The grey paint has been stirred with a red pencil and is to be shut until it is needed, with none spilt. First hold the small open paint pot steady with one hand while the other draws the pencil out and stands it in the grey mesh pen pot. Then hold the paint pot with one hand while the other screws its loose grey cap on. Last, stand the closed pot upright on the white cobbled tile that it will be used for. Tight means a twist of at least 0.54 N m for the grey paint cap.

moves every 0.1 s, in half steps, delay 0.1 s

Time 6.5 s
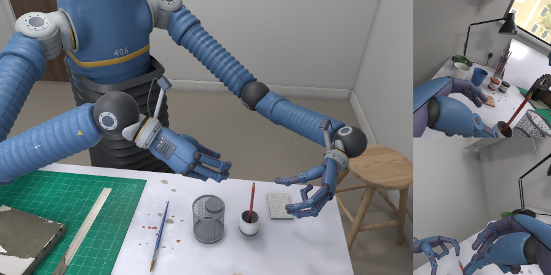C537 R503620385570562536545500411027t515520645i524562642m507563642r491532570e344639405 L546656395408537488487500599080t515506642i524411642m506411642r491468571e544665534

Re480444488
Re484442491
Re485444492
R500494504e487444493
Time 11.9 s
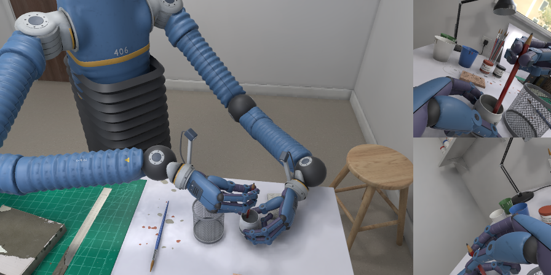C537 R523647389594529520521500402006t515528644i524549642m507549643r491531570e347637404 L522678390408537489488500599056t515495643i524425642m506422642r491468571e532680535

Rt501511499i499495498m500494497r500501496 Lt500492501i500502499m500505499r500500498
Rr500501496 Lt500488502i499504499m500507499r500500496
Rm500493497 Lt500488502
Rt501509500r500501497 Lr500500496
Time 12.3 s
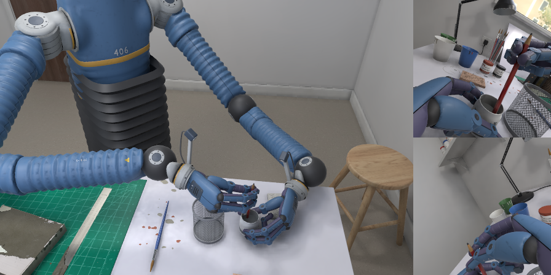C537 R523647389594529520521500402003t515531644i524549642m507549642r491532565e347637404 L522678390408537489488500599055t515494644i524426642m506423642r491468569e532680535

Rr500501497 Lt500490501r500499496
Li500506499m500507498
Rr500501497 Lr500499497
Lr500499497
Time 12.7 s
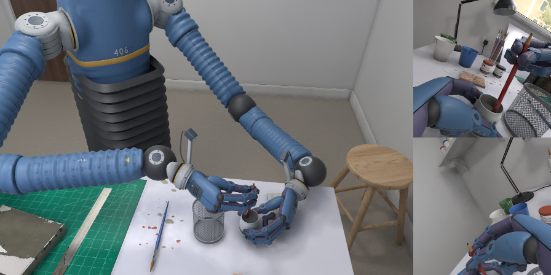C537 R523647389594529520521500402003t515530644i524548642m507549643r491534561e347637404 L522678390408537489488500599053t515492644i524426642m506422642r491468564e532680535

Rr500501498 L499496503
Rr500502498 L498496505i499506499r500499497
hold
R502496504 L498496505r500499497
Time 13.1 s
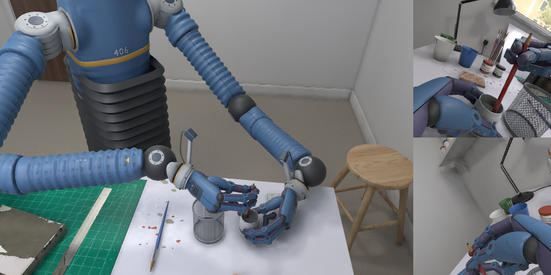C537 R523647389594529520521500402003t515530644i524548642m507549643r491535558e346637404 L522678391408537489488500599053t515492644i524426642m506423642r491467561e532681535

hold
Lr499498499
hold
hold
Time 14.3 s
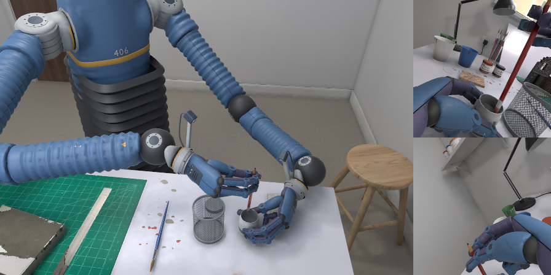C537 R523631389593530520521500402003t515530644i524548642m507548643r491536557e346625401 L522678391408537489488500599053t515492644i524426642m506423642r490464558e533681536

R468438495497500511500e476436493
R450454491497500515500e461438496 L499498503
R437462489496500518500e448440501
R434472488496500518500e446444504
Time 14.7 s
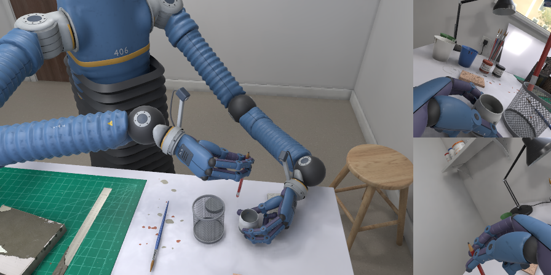C537 R516621387591537519520500402003t515530644i524548642m507548642r491536557e341614400 L522678391408537489488500599053t515492644i524426642m506423642r490464558e533681536

R448480492499498514500
R468490495499500510500
R487494500498500505500
hold
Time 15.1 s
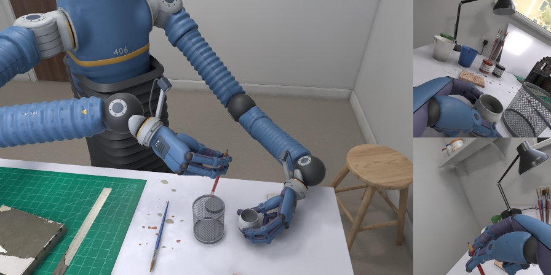C537 R505618384587546518520500402003t515530644i524548642m507548642r491536557e332605401 L521678391408537489488500599053t515492644i524426642m506423642r490464558e532681536

hold
hold
R495500503498500496500
R488506502497500490500
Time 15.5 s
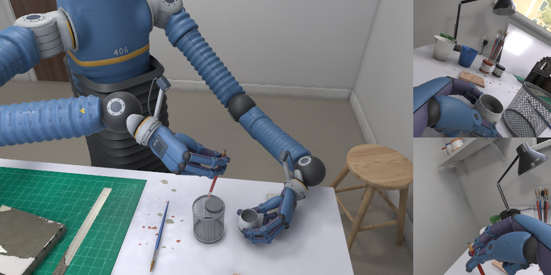C537 R504618384587546518521500402003t515530644i524548642m507548643r491536557e331605402 L521678391408537489488500599053t515492644i524426642m506423642r490464558e532681536

R477520503493502483500
R470530503492504477500
R472542499499504478500
R480552493507502483500e480564513
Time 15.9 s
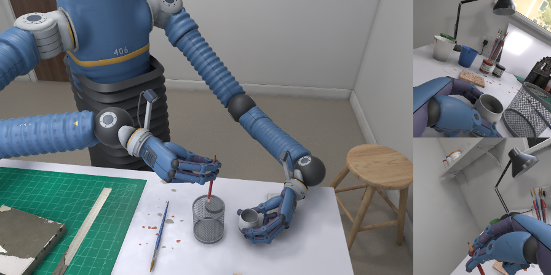C537 R499623384592536515518494402003t515530644i524548642m507548642r491536557e325614403 L521678391408537489488500599053t515492644i524426642m506423642r490464558e532681536

R491564487516502491500e493544508
R499570482522504499500e502530504
R504568482524504503500e510522501
R501562486522502504500e512518501
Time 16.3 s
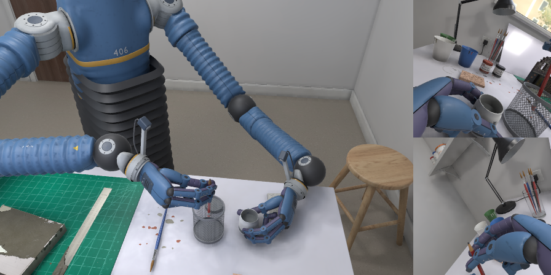C537 R498639380594530517516508402003t515530644i524548642m507548642r491536557e323625405 L522678391408537489488500599053t515492644i524426642m506423642r490464558e532681536

R500550491514502501500e507516501
R500538500507500501500e507518501
R500520504e507514501
R500510504
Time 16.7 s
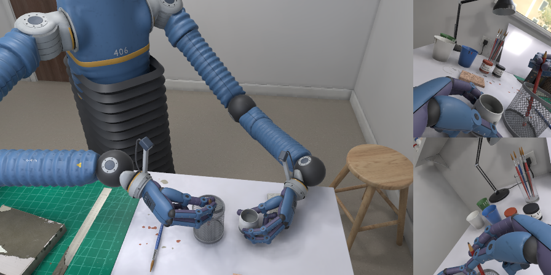C537 R498648379594529519515515402003t515530644i524548642m507548642r491536557e323627406 L521678391408537489488500599053t515492644i524426642m506423642r490464558e533681536

hold
hold
hold
Rt501505500i500498499m499497498 Lt501479502i499511498m500512497r501501501
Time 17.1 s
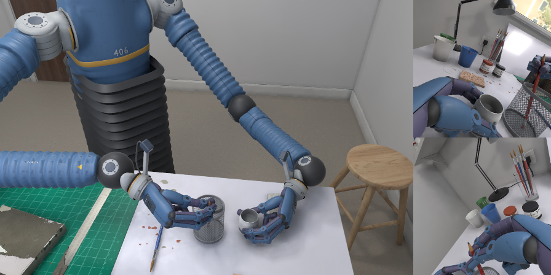C537 R498649379594529519515515402003t515530644i524548642m507548642r491536557e323628406 L522678391408537489488500599053t515492644i524426642m506423642r490464558e533681536

Rt499500500i500499500m500499500 Lt501463500i498518495m500519494
Rt500499500i500501500m500501500 Lt502455498i497522493m500523492
Lt502456497
Rt500499500i500501499m500501499 Li497523493m499524492r499499499
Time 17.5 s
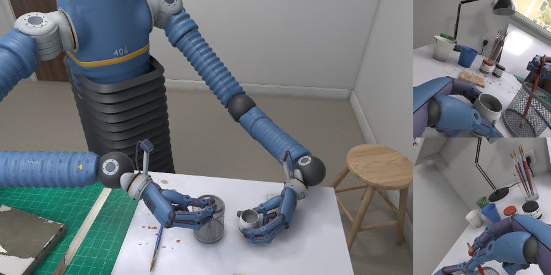C537 R498649379594529519515515402006t515528644i524549642m507550643r491536557e323628406 L522678391408537489488500599047t515486646i524426642m507422642r491465559e533681536

Ri500502499m500501499 Lt502459496m499525492
Rt500495501i500506500m500505500r500500501 Lt502459496
Rt500490500i500510500m500513499r500498506
Rt500488500i500512501m500514500
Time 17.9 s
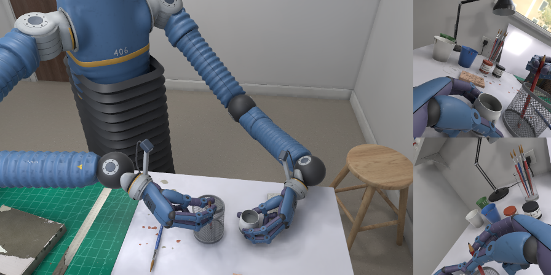C537 R498649379594529519515515402013t515526645i524554642m507553642r491536558e323628406 L522678391408537489488500599044t515482647i524425643m506422643r490464558e533681536

Rt500488500i500512501m500513500r500498507
Rt500489499i500511500m500510500r500498506
Rt500489499i500511500m499510500r500498506
Rt500489499i500511500m499510500
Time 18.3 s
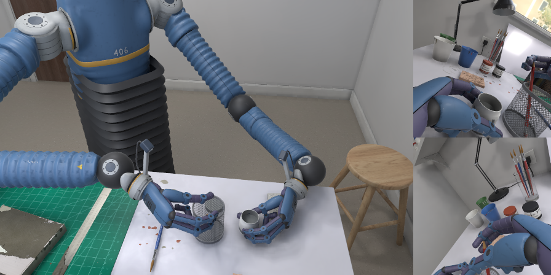C537 R498649379594529519515515402043t515511644i524569642m507569642r491533567e323628406 L522678391408537489488500599042t515481647i524425643m506422643r490464558e533681536

Rt500489498i500511500m500511500r500499502
Rt500491498i500510500m500510500
Rt500495499m500506500
Rt500498500
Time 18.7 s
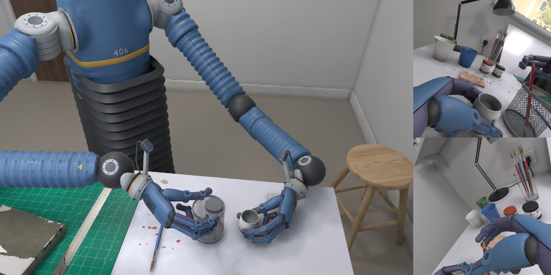C537 R498649379594529519515515402070t515498642i524583642m506583642r491531570e323628406 L522678391408537489488500599042t515481647i524425643m506422643r490464558e533681536

Rt500501500
Rt500501500
Rr500500501
R499494503498500501500
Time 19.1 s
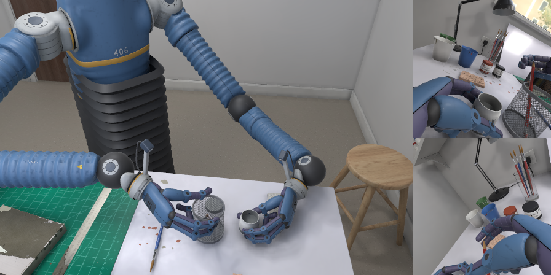C537 R498649379594529519515515402070t515499643i524584642m506584642r491531570e323628406 L522678391408537489488500599042t515481647i524425643m506422643r490464558e533681536

R498488501497500504500
R494476501492498507500
R487460500486496512500
R483448502480492518500
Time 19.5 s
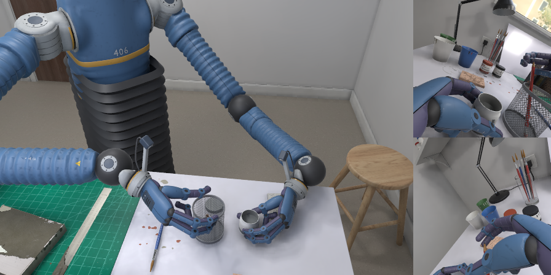C537 R497646379592533519516512402070t515499643i524584642m506584642r491531571e322626406 L522678391408537489488500599042t515481647i524425643m506422643r490464558e533681536

R484444504476486527500e497412490
R492454511472478536500e512412489
R503468519471470543500e526422488
R512490527472462549500 L499500503500500500500
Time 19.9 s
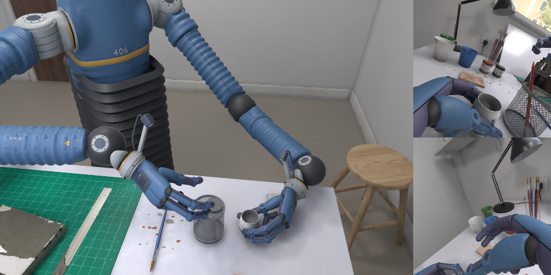C537 R493638380580555521527498404070t515499643i524584642m506584642r491531571e321610404 L522678391408537489488500599042t515481647i524425643m506421643r490464558e533681536

R518498533469458553500
R520502537468454554500
R522506540469452553500
R522508540470450546500
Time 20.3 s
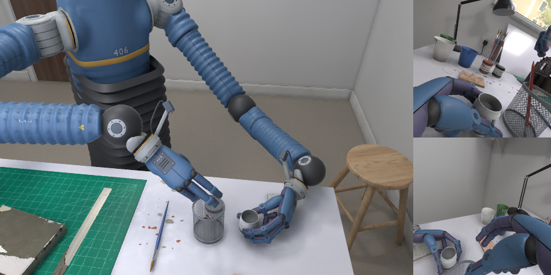C537 R496640388540588525561494421070t515499643i524584642m506584642r491531571e336590401 L522678391408537489488500599042t515481647i524425643m506421643r490464558e532681536

R520510541470446537500e572466495
R518512542471440527500e557482496
R517512543474434519500e548496497
R515516544477430512500e541512496
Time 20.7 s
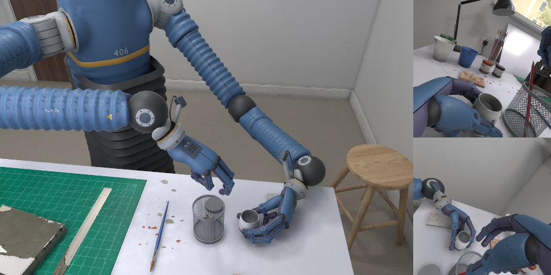C537 R498644395514598517587497450070t515499643i524584642m506584642r491531571e345585401 L522678391408537489488501599042t515481647i524425643m506421643r490464558e533681536

R515518544480428509500e538524495
R514530543481430506500e540538494
R514542538484436504500e540548494
R511562533488446502500e534554495
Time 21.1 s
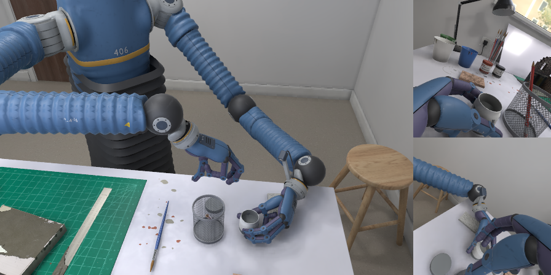C537 R500650403501600506600499500070t515499643i524584642m506584642r491531571e353588400 L522678391408537489488500599042t515481647i524425643m506421643r490464558e532681536

R507578530491456500500e532558496
R504572525496468500500e524554498
R504552516497478499500e520544498
R503526510499488498500
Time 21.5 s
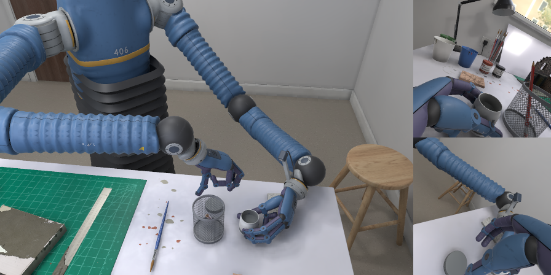C537 R502666409500600500595500531070t515499643i524584642m506584642r491531571e359600399 L522678391408537489488500599042t515481647i524425643m506421643r490464558e532681536

hold
hold
hold
hold
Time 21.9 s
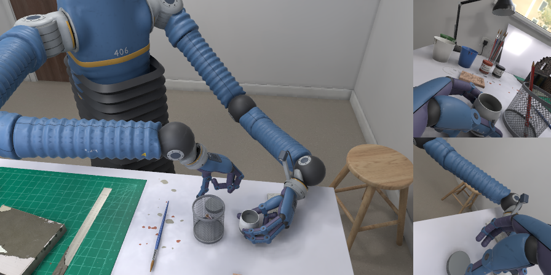C537 R502668409500600500594499533070t515499643i524584642m506584642r491531571e359601399 L522678391408537489488501599042t515481647i524425643m506421643r490464558e533681536

R501504502t500502501i500499500m500499500
R499514503498500501500t500507502i499496500m500497500r500500498
R497528504t500501500i500499500m500499500r501500500
R497538504t500506501i500497500m500496499r500500498
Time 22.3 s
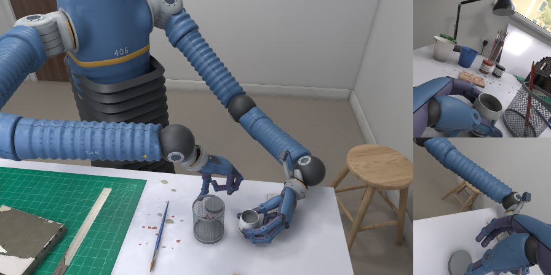C537 R501670409500600500595500533064t515503644i524582642m506582642r491531570e359602399 L522678391408537489488500599042t515481647i524425643m506421643r490464558e533681536

R498540501t500497499i500501500m500501500r500500501
R498532501m500501500e510516501
R499524503i500501500
R500516504
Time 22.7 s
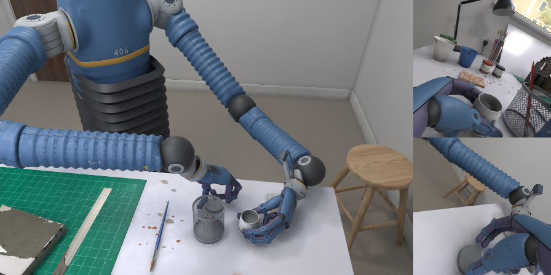C537 R501678409500600500595500533066t515501643i524582642m506582642r491531571e359606399 L522678391408537489488500599042t515480647i524425643m506421643r490464558e532681536

R500512504
R501502502
hold
Rt500501500
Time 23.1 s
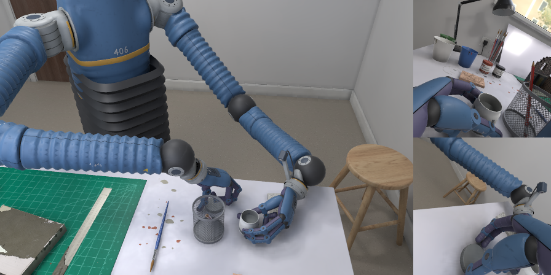C537 R501680409500600500595500533067t515500643i524581642m506582642r491531571e359607399 L522678391408537489488500599042t515480647i524425643m506421643r490464558e532681536

hold
hold
Rt500502500i500499500m500499500
Rt500505501i500495500m500495500
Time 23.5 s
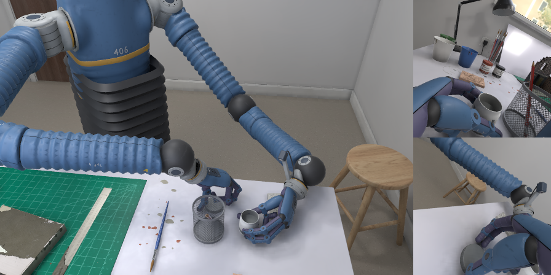C537 R501680409500600500595500533066t515501643i524581642m506582642r491531571e359607399 L522678391408537489488501599042t515481647i524425643m506421643r490464558e532681536

hold
Rt500505501m500495500
Ri500495500m500495500
Rt500505500m500495500
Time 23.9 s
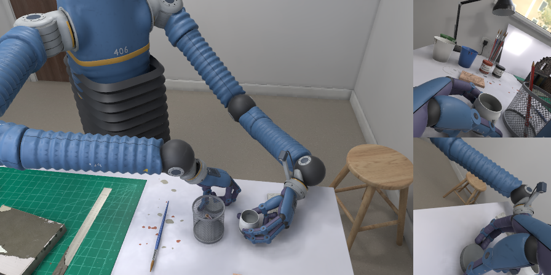C537 R501680409500600500595500533059t515503643i524578642m506577642r491531571e359607399 L522678391408537489488501599042t515481647i524425643m506421643r490464558e532681536

Ri500495500m500495500
Rt500505500i500495500m500495500
Rt500499500i500495500m501500500
Rt500499500i500495500m500501500
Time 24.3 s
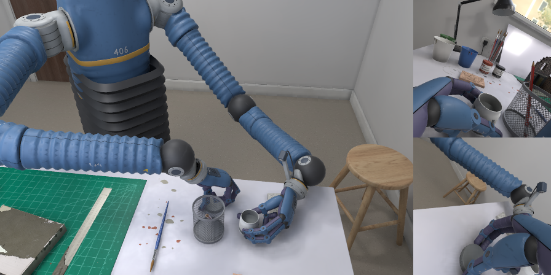C537 R501680409500600500595500533051t515506644i524573642m506573642r491531571e359607399 L522678391408537489488501599042t515481647i524425643m506421643r490464558e532681536

Rt500504501i499499500m500498499r500500499
Rt500510502i499499500m500496499r500500497
Rt500514502i499497499m500494498r500500496
Rt501513502m500495499r500500496
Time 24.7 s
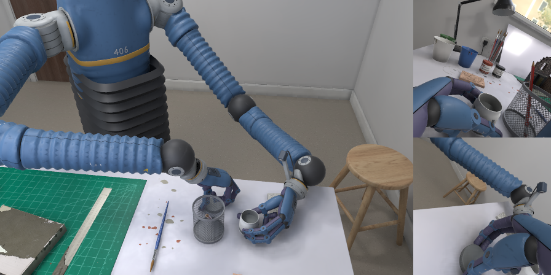C537 R501680409500600500595500533051t515507644i524572642m506572642r491532568e359607399 L522678391408537489488501599042t515481647i524425643m506421643r490464558e532681536

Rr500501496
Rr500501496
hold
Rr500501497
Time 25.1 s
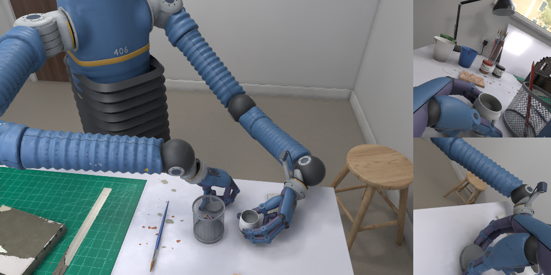C537 R501680409500600500595500533050t515507644i524572642m506572642r491532564e359607399 L522678391408537489488500599042t515481647i524425643m506421643r490464558e532681536

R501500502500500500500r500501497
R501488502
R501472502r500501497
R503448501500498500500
